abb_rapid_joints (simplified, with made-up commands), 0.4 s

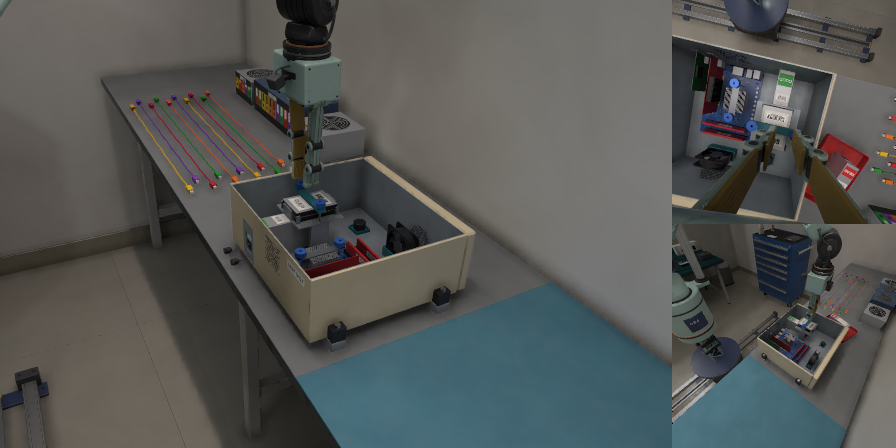R joints -28 43 92 0 46 24, 772 395 987, 0 -1 -100, -8 100 -1, 33. Torso joints 149. Base. Camera 282 -554 1512, 44 73 -52, 87 -49 5
MoveAbsJ [-28.2,42.8,91.7,-0.5,45.5,23.7], v10, fine, tool0;
g_MoveTo 32.6;
Set_torso [148.8];
Set_base [0.0,0.0,0.0];

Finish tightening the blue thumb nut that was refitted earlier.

MoveAbsJ [-29.0,43.4,90.5,0.0,46.2,-1.8], v40, fine, tool0;
Set_base [0.0,0.1,0.0];
